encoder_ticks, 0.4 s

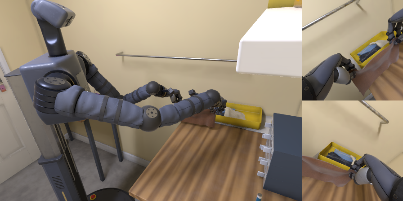R joints 67 11 -57 41 87 -44 -32, 750 -26 265, 11 30 -95, 70 65 28, 0, tips 15 44 123, 22 55 126, 4 55 125, -12 46 120, -27 50 108. L joints 30 5 -38 102 -27 -96 69, 597 103 264, 34 3 -94, -75 -60 -29, 0, tips 15 -45 122, 23 -57 125, 5 -54 125, -12 -55 120, -28 -61 109. Torso joints 809. Base. Camera 324 -817 768, 11 89 -44, 98 -16 -8
2809,2172,1400,2516,3034,1546,1688,0,15,44,123,22,55,126,4,55,125,-12,46,120,-27,50,108,2388,2100,1612,3204,1735,953,2833,0,15,-45,122,23,-57,125,5,-54,125,-12,-55,120,-28,-61,109,809,0,0,2048

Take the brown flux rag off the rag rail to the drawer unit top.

2776,2190,1414,2538,3043,1560,1660,0,18,67,111,20,39,119,5,47,121,-12,46,120,-27,50,108,2367,2093,1598,3191,1713,965,2857,0,19,-66,112,20,-42,119,5,-48,122,-12,-55,120,-28,-60,110,809,0,0,2048
